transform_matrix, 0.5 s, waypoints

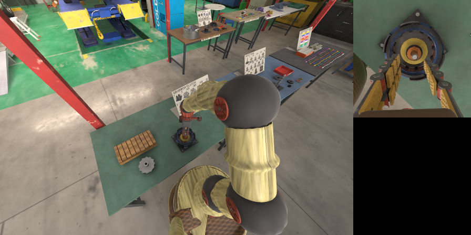R 445 -9 171, 1 -2 -100, 94 -33 1, 44. Base. Camera 47 171 929, 57 -16 -81, -27 -96 0
matrix: 0.335 0.942 0.008 0.445 0.942 -0.335 -0.018 -0.009 -0.014 0.014 -1.000 0.171; gripper: 0.044
base: 0.000 0.000 0.000

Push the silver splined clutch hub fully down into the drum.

matrix: 0.336 0.942 0.000 0.387 0.942 -0.336 -0.004 0.080 -0.004 0.002 -1.000 0.231
base: 0.000 -0.001 0.000
